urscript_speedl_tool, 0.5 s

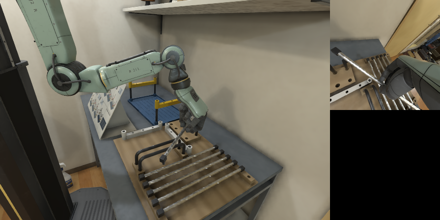R 101 343 534, -18 97 17, 86 24 -44, 7, tips 20 42 148, 31 67 150, 8 67 150, -13 51 68. Base. Camera 524, 2 46 89, 100 -5 0

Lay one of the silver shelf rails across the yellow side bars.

speedl(in_tool([0.143, -0.179, -0.010, -0.04, -0.11, -0.45]), a=5)
rq_move(255)
set_thumb([0.000, 0.000, 0.000])
set_index([0.000, 0.000, 0.000])
set_middle([0.000, 0.000, 0.000])
set_ring([0.000, 0.000, 0.000])
set_base([0.000, 0.000, 0.000])
